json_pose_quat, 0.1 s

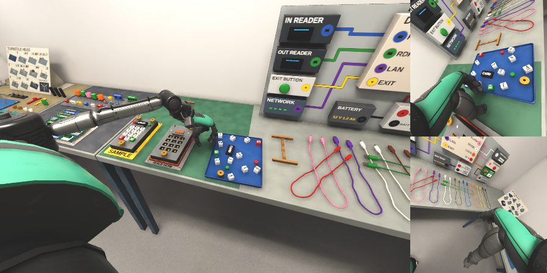R 289 -398 363, -1 1 -100, 94 -34 -1, 96, tips 15 -12 123, 21 106 124, 4 106 125, -13 107 122, -28 104 102. L 500 321 73, -1 0 -100, -86 50 0, 31, tips 15 -24 125, 24 -70 125, 6 -70 125, -10 -40 66, -22 -40 59. Base. Camera 97 47 504, 64 43 -64, 54 -84 -3
{"right": {"position": [0.289, -0.398, 0.363], "rotation": [0.006, -0.817, -0.576, 0.002], "gripper": 0.096, "thumb": [0.015, -0.012, 0.123], "index": [0.021, 0.106, 0.124], "middle": [0.004, 0.106, 0.125], "ring": [-0.013, 0.107, 0.122], "little": [-0.028, 0.104, 0.102]}, "left": {"position": [0.500, 0.321, 0.073], "rotation": [0.004, 0.499, -0.867, 0.000], "gripper": 0.031, "thumb": [0.015, -0.024, 0.125], "index": [0.024, -0.070, 0.125], "middle": [0.006, -0.070, 0.125], "ring": [-0.010, -0.040, 0.066], "little": [-0.022, -0.040, 0.059]}, "base": [0.000, 0.000, 0.000]}

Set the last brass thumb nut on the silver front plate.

{"right": {"position": [0.289, -0.398, 0.362]}, "left": {"position": [0.467, 0.265, 0.067], "rotation": [0.008, 0.450, -0.893, 0.004], "thumb": [0.016, -0.024, 0.124], "little": [-0.021, -0.039, 0.059]}}
